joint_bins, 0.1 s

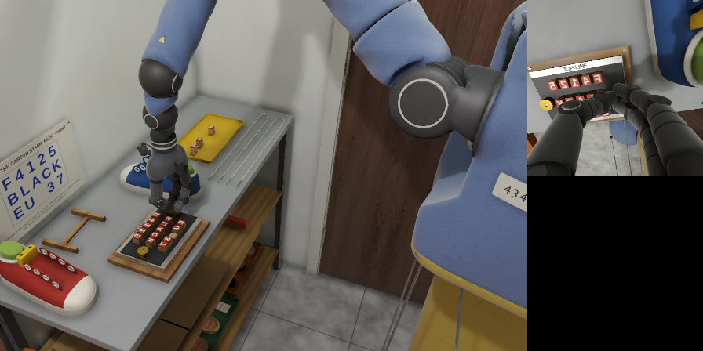R joints 10 128 -62 125 -32 8 -78, 274 -755 894, 0 0 -100, -100 -3 0, 0, tips 0 -7 176, 15 6 178, -15 6 178. Torso joints 686. Base. Camera 856 -39 1670, -64 -47 -60, -61 80 2

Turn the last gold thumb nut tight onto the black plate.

124 129 129 129 131 127 92 0 128 128 128 128 128 128 128 128 128 128 128 128 128
